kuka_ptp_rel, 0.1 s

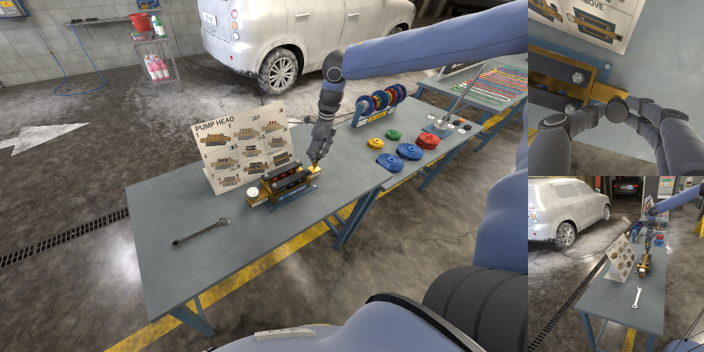R joints 119 52 -133 107 -67 11 -161, 720 -418 124, 0 0 -100, 52 -85 0, 27, tips 0 -26 176, 15 23 178, -15 24 178. Torso joints 719. Base. Head -15 46. Camera 134 -29 695, 67 -17 -72, -26 -97 0

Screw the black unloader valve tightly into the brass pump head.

PTP_REL {A1 -1.04, A2 0.54, A3 1.16, A4 0.00, A5 -0.61, A6 -0.64, A7 -0.25}
GRIP(13.0)
SET_torso({t1 1.0})
